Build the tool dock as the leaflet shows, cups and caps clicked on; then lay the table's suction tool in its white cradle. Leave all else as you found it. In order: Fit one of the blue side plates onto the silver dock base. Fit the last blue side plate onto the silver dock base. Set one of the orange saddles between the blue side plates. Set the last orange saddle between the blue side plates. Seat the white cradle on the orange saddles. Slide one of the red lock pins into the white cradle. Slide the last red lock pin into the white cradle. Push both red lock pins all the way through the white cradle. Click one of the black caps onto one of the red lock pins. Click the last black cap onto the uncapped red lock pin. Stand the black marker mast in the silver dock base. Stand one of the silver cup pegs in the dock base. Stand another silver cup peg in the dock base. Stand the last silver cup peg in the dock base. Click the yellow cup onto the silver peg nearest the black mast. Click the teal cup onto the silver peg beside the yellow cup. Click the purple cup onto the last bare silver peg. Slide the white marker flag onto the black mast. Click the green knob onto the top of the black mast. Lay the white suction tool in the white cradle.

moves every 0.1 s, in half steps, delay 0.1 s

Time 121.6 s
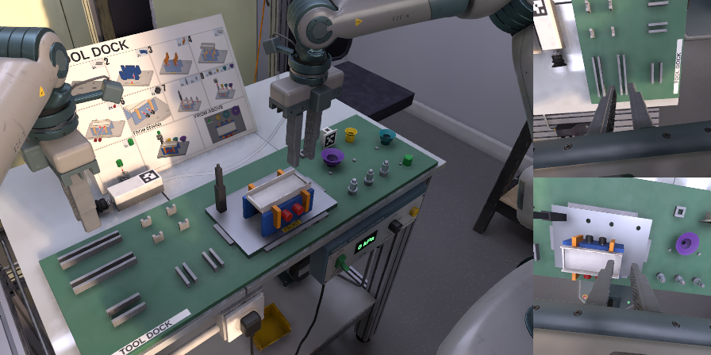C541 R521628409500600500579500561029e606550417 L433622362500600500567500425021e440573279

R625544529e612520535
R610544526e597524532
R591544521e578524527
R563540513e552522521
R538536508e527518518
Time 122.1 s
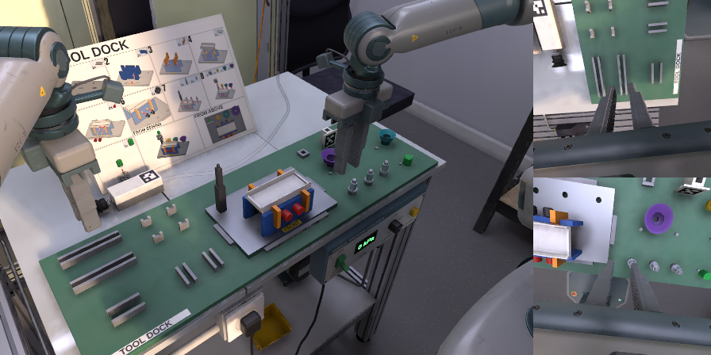C541 R544637415500600500579500561029e628553424 L433622362500600500567500425021e440573279

R519526503e508512511
Re499506506
hold
hold
hold
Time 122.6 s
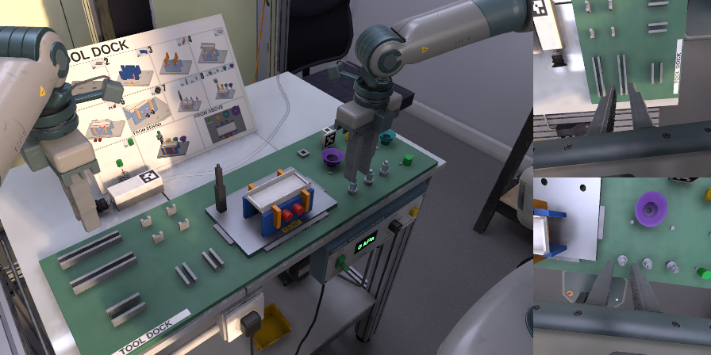C541 R549642416500600500579500561029e632555426 L433622362500600500567500425021e440573279

R502514500
R502530502
R502542502
R502542502
R502536500
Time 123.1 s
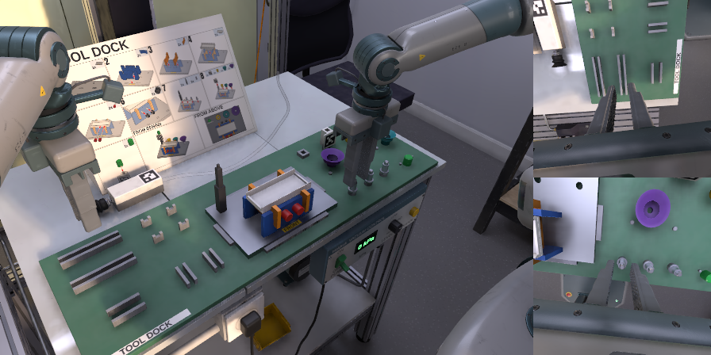C541 R549647416501600500579500561029e631557427 L433622362500600500567500425021e440573279

R502526500
R502516500
hold
R502502500
hold
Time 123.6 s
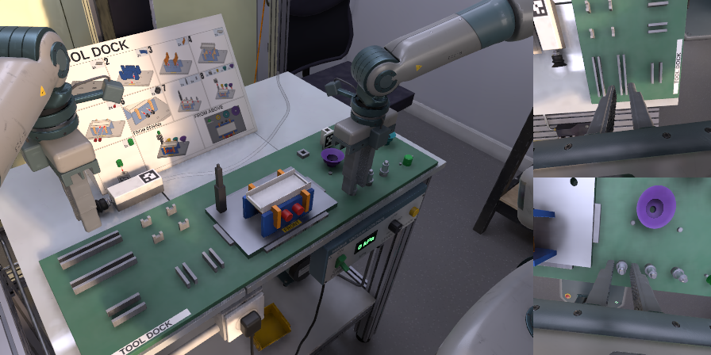C541 R549651416501600500579500561029e630558428 L433622362500600500567500425021e440573279

R502498500500500502471
hold
hold
hold
R502496498
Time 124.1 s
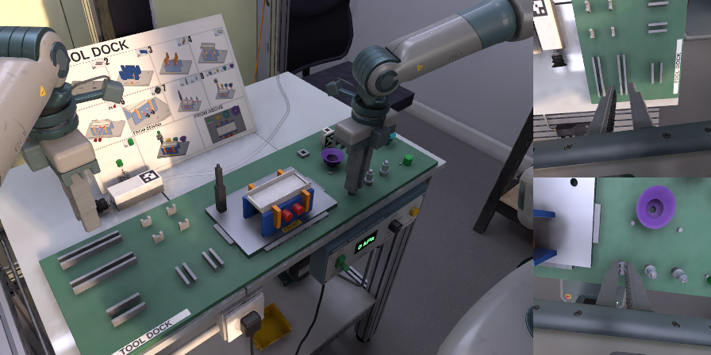C541 R549651417500600500579500561013e630559429 L433622362500600500567500425021e440573279

R502478498
R502454498
R500422498e508476478
R493396497e505468471
R471386495e482464465
R443388490e451464464
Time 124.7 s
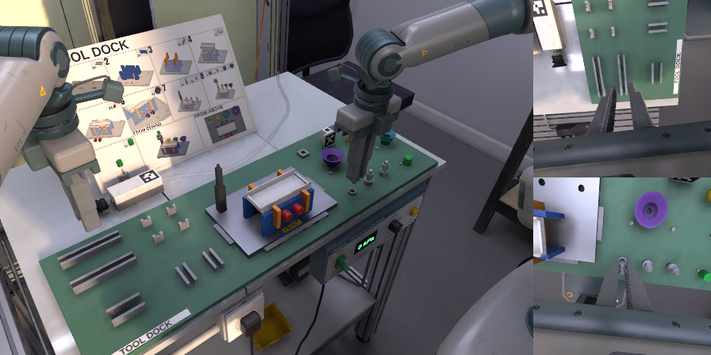C541 R549641416500600500579500561013e632555426 L433622362500600500567500425021e440573279

R410416485e411472469
R385448481e383482472
R370478478e366494475
R362496477e358506476
R360506476e357514474
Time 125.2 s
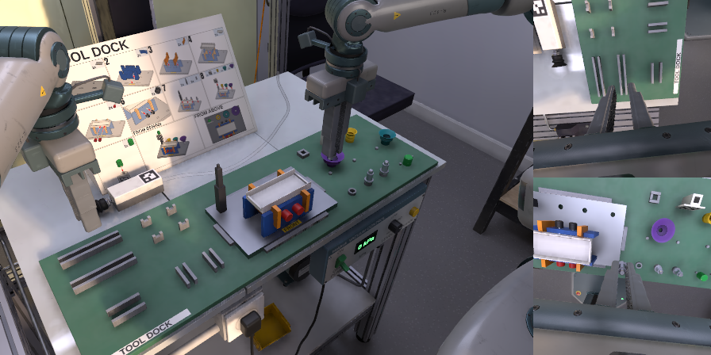C541 R532626414501600500579500561013e616550419 L433622362500600500567500425021e440573279

R360512476e357522472
R362522477e359532472 L504498499
R366534479e365540473
R385556481e383548480
R410574485e405550488
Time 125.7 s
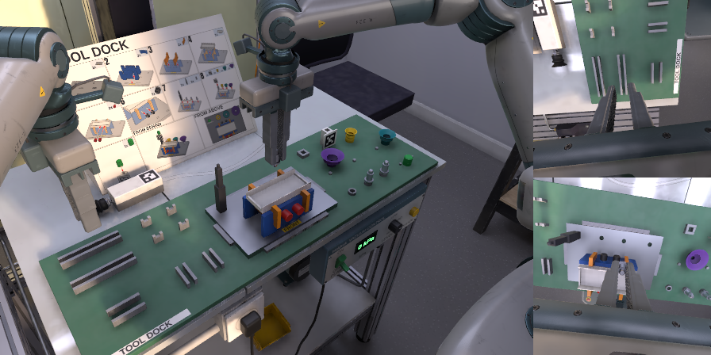C541 R504629410501600500579499561013e589554414 L433623362500600500567500425021e440573279

R444582492500500502500
R471578495
R489562498
R498546498
R502526500
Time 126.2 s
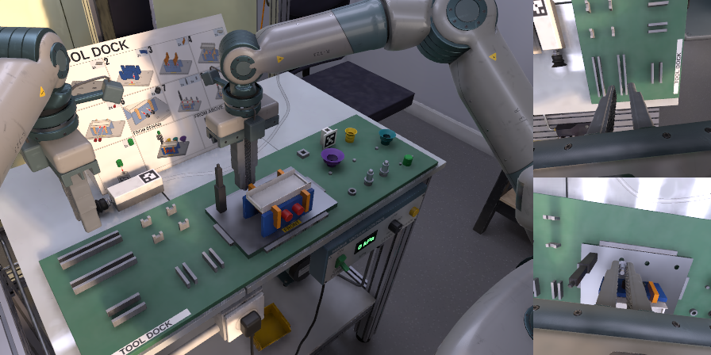C541 R491643408500600500579500561013e576562413 L433623362500600500567500425021e440573279

hold
hold
hold
hold
R502500500
R502504500
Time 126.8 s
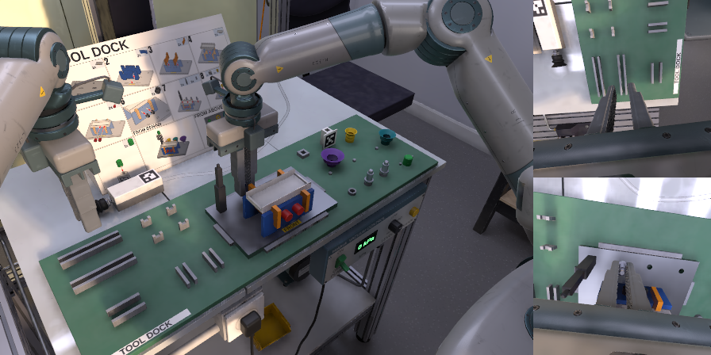C541 R491647408500600500579500561013e575563414 L433623362500600500567500425021e440573279

R502508500
R502510500
R502512500
R502512500
R504512499
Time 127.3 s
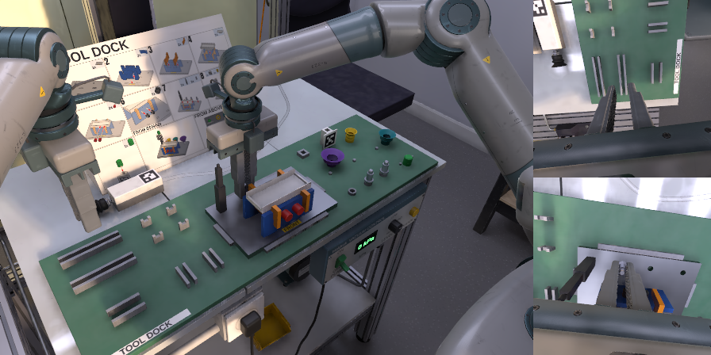C541 R491649408500600500579500561013e575563414 L433623362500600500567500425021e440573279

R502512500
R502510500
hold
hold
hold
R502502500500500500514
